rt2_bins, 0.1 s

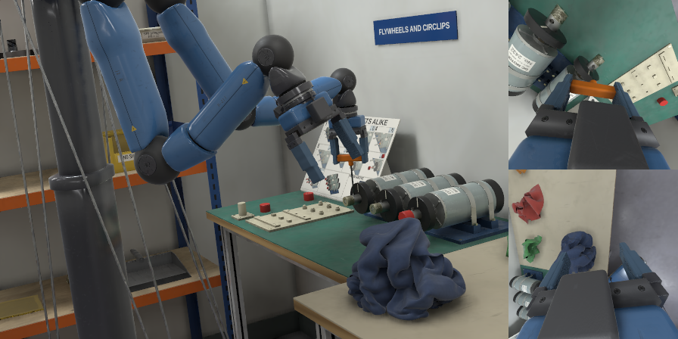R 506 -306 330, 43 -9 -90, -65 -72 -24, 94. L 494 447 198, 1 -1 -100, -96 29 -1, 75. Camera 595 -1547 562, -19 97 -18, 98 17 -11

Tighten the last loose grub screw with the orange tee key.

0 128 128 128 128 128 128 0 128 128 128 128 128 108 78
